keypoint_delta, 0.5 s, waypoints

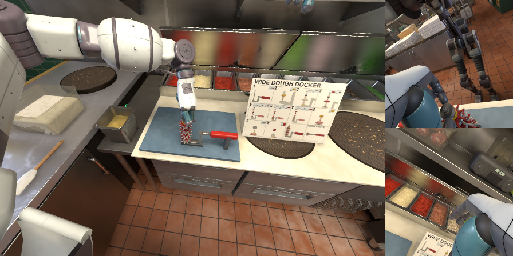R 272 40 474, 0 100 0, 25 0 97, 119, tips 21 -14 152, 30 130 154, 6 130 155. L -28 419 427, -1 100 -1, -30 0 95, 18, tips 24 -31 133, 25 -84 135, 9 -55 88. Base. Head 14 48. Camera 1501, 0 74 67, 100 0 0

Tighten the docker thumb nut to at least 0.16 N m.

R500500500 L496499502484499472526499527t500500500i500500500m500501504 B500500500 E500499
